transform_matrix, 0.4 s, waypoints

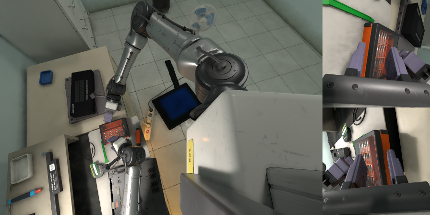R 464 -236 63, 31 76 -58, 28 -65 -71, 38. L 409 -104 63, 76 -29 -58, 29 -65 70, 38. Base. Camera 164 -56 729, 3 -36 -93, -100 -7 0
right matrix: 0.911 0.277 0.306 0.464 -0.057 -0.650 0.758 -0.236 0.409 -0.707 -0.576 0.063; gripper: 0.038
left matrix: 0.582 0.286 0.761 0.409 0.701 -0.650 -0.292 -0.104 0.411 0.704 -0.580 0.063; gripper: 0.038
base: 0.000 0.000 0.000

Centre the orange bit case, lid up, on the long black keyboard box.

right matrix: 0.907 0.283 0.313 0.454 -0.058 -0.652 0.756 -0.211 0.418 -0.704 -0.574 0.045; gripper: 0.033
left matrix: 0.584 0.285 0.760 0.420 0.701 -0.650 -0.294 -0.130 0.410 0.704 -0.579 0.046; gripper: 0.033
